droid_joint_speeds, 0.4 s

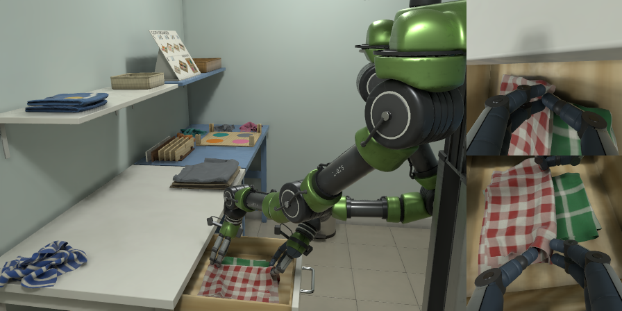R joints 0 -36 124 42 -62 64, 362 -167 755, 58 -7 -81, -1 -100 8, 16, tips 0 -17 145, 12 16 146, -12 16 146. L joints -48 41 38 -2 -60 127, 559 -191 743, 32 45 -83, -1 -88 -48, 0, tips 0 6 142, 12 -7 144, -12 -5 144. Torso joints 578. Base. Camera 234 963 1451, 21 -94 -28, -98 -21 -3

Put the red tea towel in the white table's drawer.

[-0.12, -0.07, 0.26, -0.12, -0.16, 0.31, 0.81, 0.000, 0.000, 0.000, 0.000, 0.000, 0.000, 0.000, 0.000, 0.000, 0.00, -0.01, 0.06, 0.00, -0.05, 0.00, 0.89, 0.000, 0.079, 0.033, 0.000, -0.070, 0.023, 0.000, -0.072, 0.025, 0.000, 0.000, 0.000, 0.000]
